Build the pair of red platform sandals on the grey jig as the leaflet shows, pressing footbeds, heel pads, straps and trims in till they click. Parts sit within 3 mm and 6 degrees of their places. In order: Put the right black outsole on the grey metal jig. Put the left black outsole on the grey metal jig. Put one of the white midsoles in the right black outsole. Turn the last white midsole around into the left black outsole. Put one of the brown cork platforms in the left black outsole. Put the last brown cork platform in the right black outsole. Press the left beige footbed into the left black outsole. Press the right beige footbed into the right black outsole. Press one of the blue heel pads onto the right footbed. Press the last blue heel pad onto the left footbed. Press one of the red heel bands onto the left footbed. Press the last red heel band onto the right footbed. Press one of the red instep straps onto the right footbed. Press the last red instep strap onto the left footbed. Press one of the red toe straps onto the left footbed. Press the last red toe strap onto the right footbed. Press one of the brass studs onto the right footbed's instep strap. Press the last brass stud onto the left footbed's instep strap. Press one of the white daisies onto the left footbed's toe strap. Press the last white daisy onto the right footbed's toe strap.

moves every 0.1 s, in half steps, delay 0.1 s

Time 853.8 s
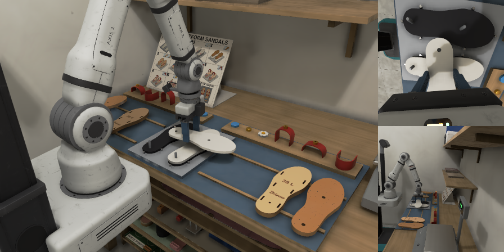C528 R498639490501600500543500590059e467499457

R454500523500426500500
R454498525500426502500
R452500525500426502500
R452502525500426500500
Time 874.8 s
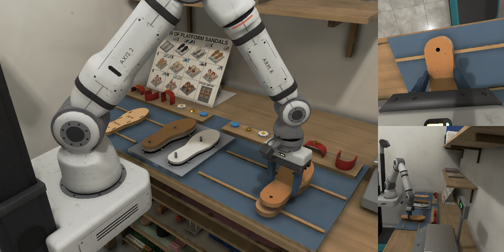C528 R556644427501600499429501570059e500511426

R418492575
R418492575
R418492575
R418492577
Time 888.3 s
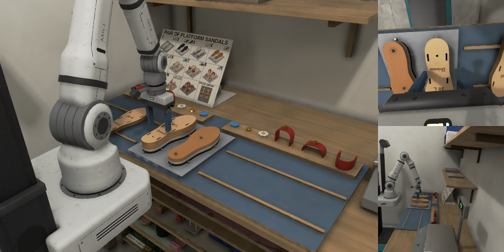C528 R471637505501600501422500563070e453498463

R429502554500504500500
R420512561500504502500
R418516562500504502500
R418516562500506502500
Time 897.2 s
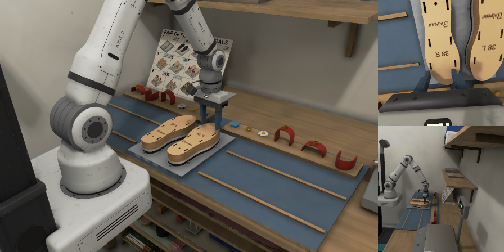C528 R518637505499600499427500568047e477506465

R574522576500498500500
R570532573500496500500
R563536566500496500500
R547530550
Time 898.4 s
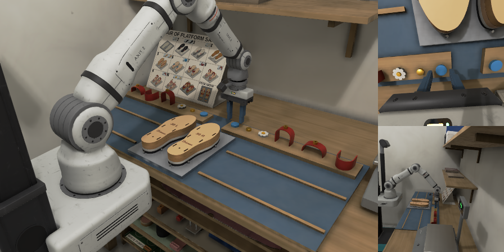C528 R541646528498600498425500566042e492527480

R500504500
R500506500
R500512500
R500516500
R500516500
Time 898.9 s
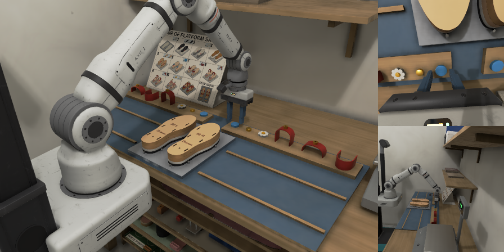C528 R541648528498600498425500566042e492528481

R500514500
R500510500
hold
R500502500
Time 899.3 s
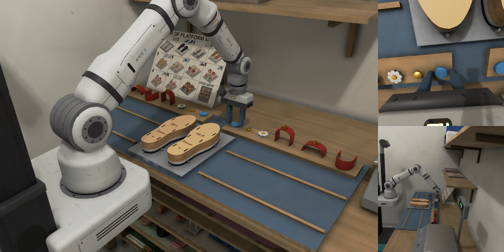C528 R541651528498600498425500566042e493530482

R500500498500500500460
R500500498500500500460
R500500500500500500460
hold
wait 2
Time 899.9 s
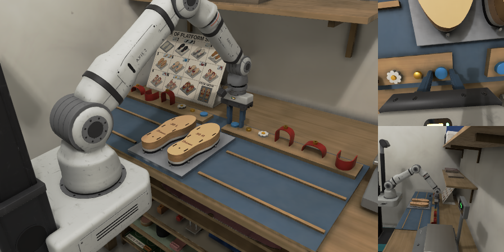C528 R541651528498600498425500566041e493530482

R500498500500500500463
hold
hold
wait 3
R500494498
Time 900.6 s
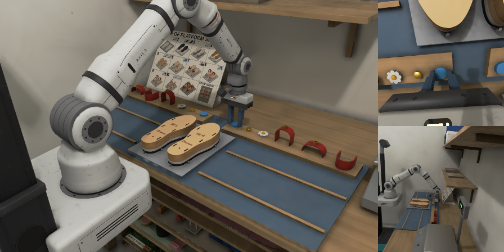C528 R541651528498600498425500566029e493530482

R498486498
R497472495
R493462493
R479458479
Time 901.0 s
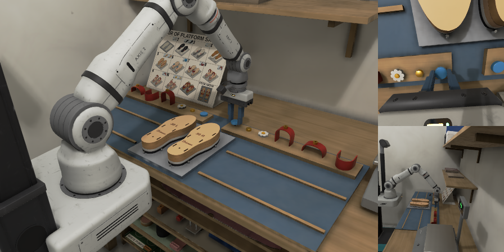C528 R541647528498600498425500566029e492528481

R462460460
R448460444
R439464434
R434474429
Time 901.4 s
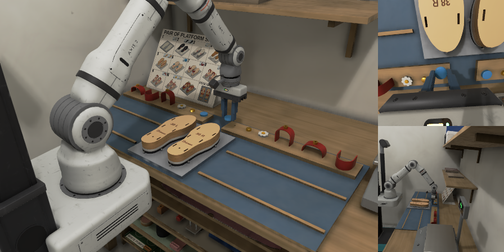C528 R532639519499600498425500566029e486518474

R430482429
R430490427
R430496427
R430500425
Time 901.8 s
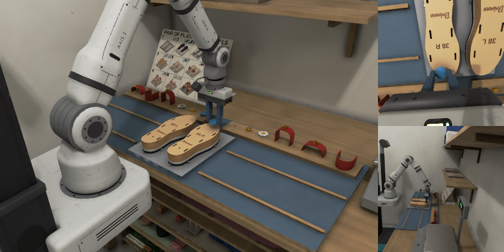C528 R518636504499600498425500566029e477507465

R430500427
R428500426
R430500427
R432504429
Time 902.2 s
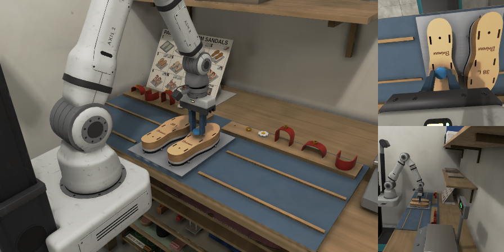C528 R503636489498600498425500566029e469499456

R439508434
R453508450
R470506469
R486504486
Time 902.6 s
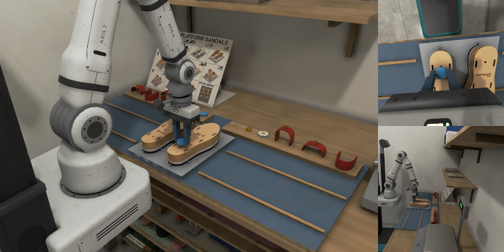C528 R491637477498600498425500566029e463495450

R495502495
hold
R500500500
hold
R500504500
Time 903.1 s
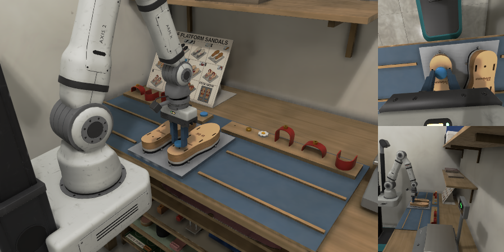C528 R490638475498600498425500566029e462495449

R498506500
R498508500
R500508500
R500510500
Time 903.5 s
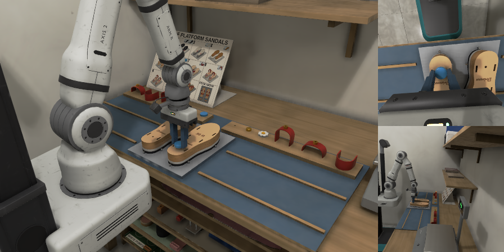C528 R490639475498600498425500566029e463496450

R500510500
R500510498
R500508498
hold
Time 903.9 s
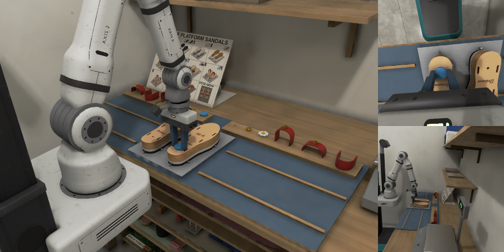C528 R490641475498600498425500566029e465497452

hold
R500502500
R500500500500502502515
R500500500500502500511
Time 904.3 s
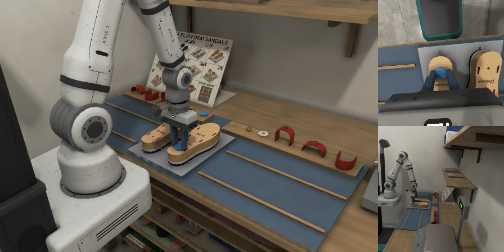C528 R490641475498600498425500566029e465497452

hold
hold
R500498500
R500488500
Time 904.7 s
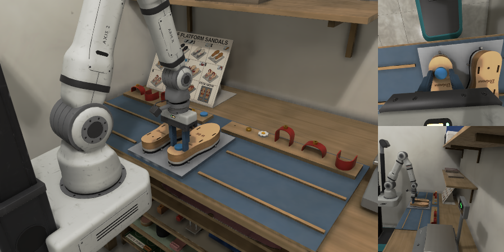C528 R490641475498600498425500567040e465497452

R500478502
R502468510
R508464528500500500503
R516474555
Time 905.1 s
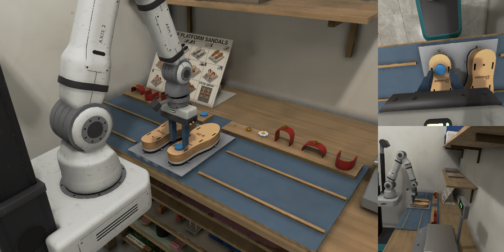C528 R490636477498600498425500567040e461495449

R523490578
R528504593502498500500
R529508600
R529508601
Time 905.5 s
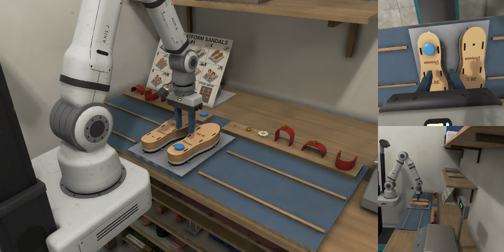C528 R495634493499600498425500566043e462497455

R529510601
R529510601502500498500
R527510601
R529510601
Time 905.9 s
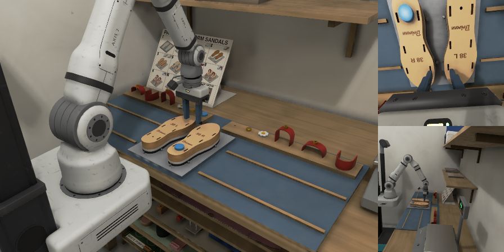C528 R502636515499600499425500566043e467504467

R529512601502500498500
R529520600
R526526595
R527532591
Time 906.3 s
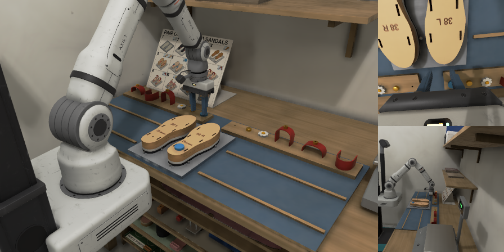C528 R508639536500600499425500566043e472513480

R526532585502500498500
R519526564
R512518542
R505508519
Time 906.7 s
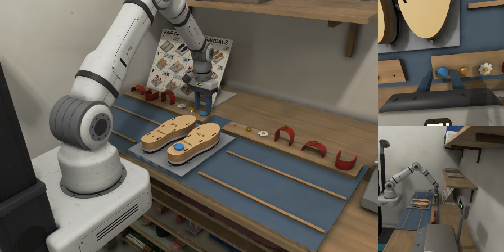C528 R513645551500600499425501566043e475525491

R501502506
hold
hold
R500502500
R500506500
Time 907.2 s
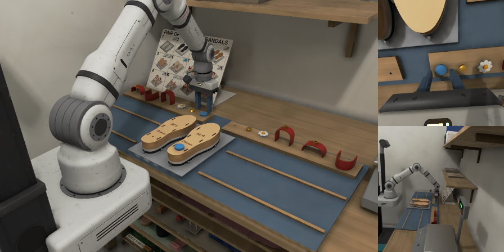C528 R513646553500600500425500566043e476528492

R500512500
R500516498
R500516498
R500514500
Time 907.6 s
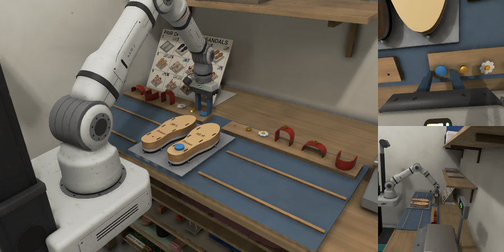C528 R513648553500600500425500566043e476529493

R500510500
R500506500
hold
hold
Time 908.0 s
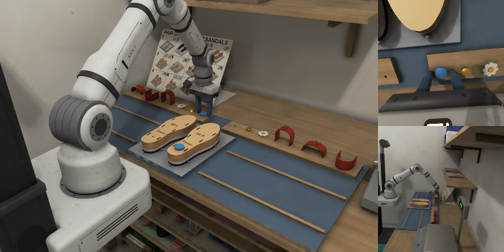C528 R513651553500600500425500566043e477530494

R500500500502500500460
R500500500502500500460
R500498500500500500460
R500498500500500500464
hold
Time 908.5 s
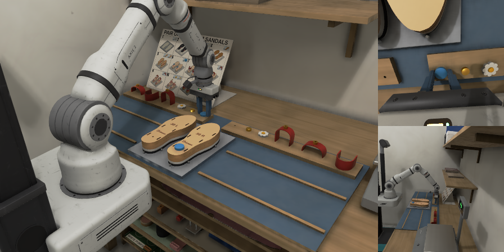C528 R513651553500600501425500566030e477530494

hold
hold
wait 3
R498494500
R498484500
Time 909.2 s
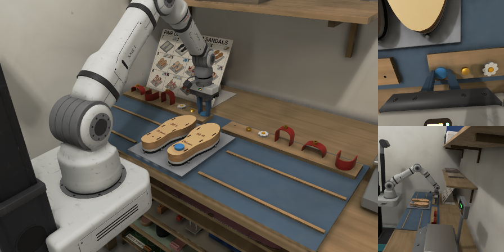C528 R513651553500600501425500566029e477530494

R496472497
R493464491
R482460475
R468458457
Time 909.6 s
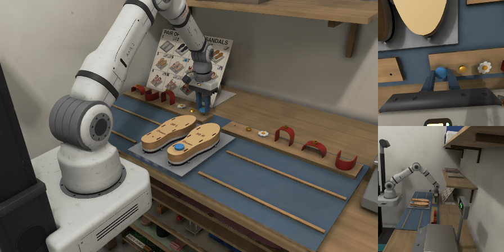C528 R512645552500600501425500566029e475526492

R454460441
R444466429
R439474422
R437480420
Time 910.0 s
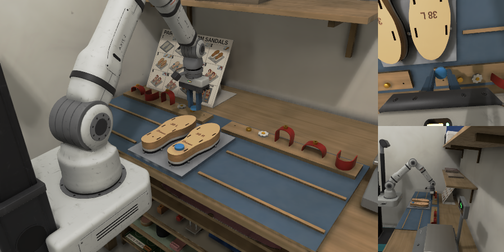C528 R502637539501600501425500566029e469515483

R439490420
R437496420
R438500418
R438500418
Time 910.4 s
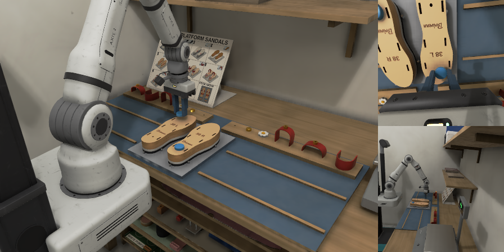C528 R489636522501600501425500566029e462505472

R438500418500502502500
R437500420
R439504422
R444508429
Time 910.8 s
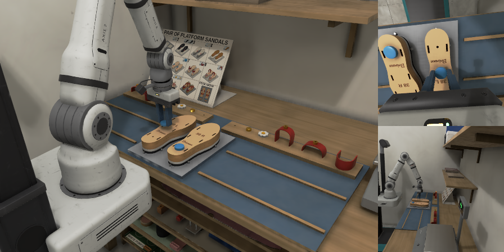C528 R475636505500600501426499567029e455498463

R459508447
R475506466
R486504484
R495502493
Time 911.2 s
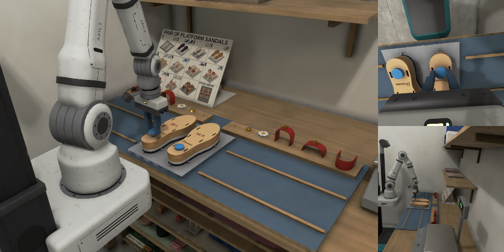C528 R467637495500600501425499567029e451495458

hold
hold
hold
R500504500
R500506500
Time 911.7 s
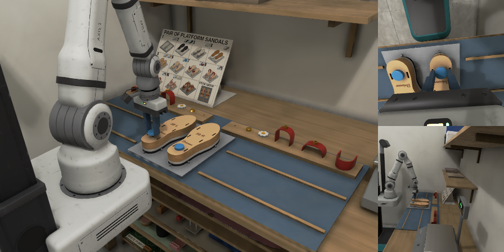C528 R467638495500600501425499567029e451495458

R500508500
R500510500
R500510500
R500510500
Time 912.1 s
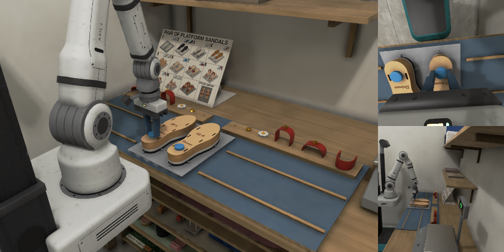C528 R467640495500600501425499567029e451496459

R500508500
R500508500
R500506500
hold
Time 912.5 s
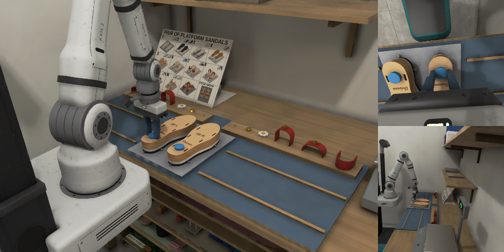C528 R467641495500600501425499567029e452497461

hold
R500502500
R500500500500500500514
R500500500500500500511
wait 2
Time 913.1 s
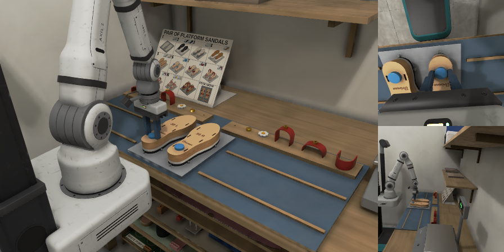C528 R467641495500600501425500567039e452497461

R500496500
R500488498
R500478502
R498466514
